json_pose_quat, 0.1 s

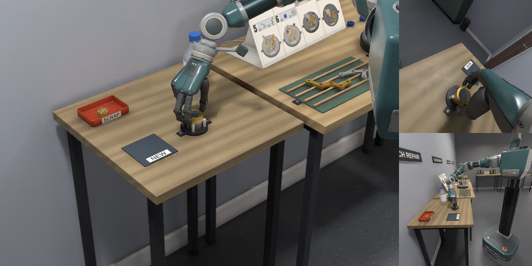R 494 -288 46, -1 -1 -100, 48 88 -2, 51, tips 14 14 124, 24 80 125, 6 80 125, -10 42 58, -22 41 52. Base. Camera 275 1134 946, 12 -82 -56, -99 -14 -1
{"arm": {"position": [0.494, -0.288, 0.046], "rotation": [0.005, -0.250, -0.968, 0.008], "gripper": 0.051, "thumb": [0.014, 0.014, 0.124], "index": [0.024, 0.080, 0.125], "middle": [0.006, 0.080, 0.125], "ring": [-0.010, 0.042, 0.058], "little": [-0.022, 0.041, 0.052]}, "base": [0.000, 0.000, 0.000]}

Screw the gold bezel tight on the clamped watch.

{"arm": {"position": [0.494, -0.287, 0.046], "gripper": 0.053, "thumb": [0.015, 0.013, 0.124], "index": [0.024, 0.081, 0.125], "middle": [0.007, 0.081, 0.125], "ring": [-0.010, 0.041, 0.062], "little": [-0.021, 0.040, 0.058]}}
